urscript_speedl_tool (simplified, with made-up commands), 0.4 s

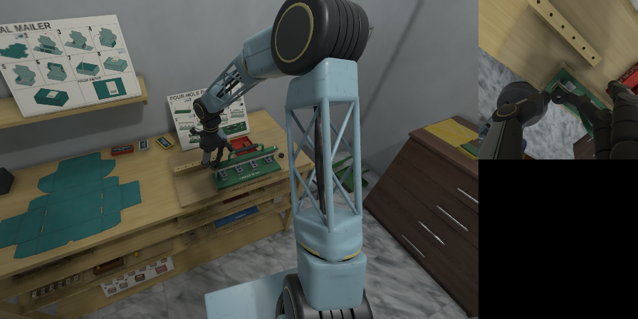R -108 682 658, -1 100 0, 48 0 88, 27, tips 0 -26 175, 30 99 175, 0 25 178, -30 100 175. Camera 1634, 0 71 70, 100 0 0

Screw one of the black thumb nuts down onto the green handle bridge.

speedl(in_tool([-0.001, 0.003, -0.055, 0.00, 0.00, 0.00]), a=5)
rq_move(181)
set_thumb([0.000, -0.015, 0.000])
set_index([0.000, 0.049, -0.032])
set_middle([0.000, 0.020, 0.000])
set_ring([0.000, 0.052, -0.036])
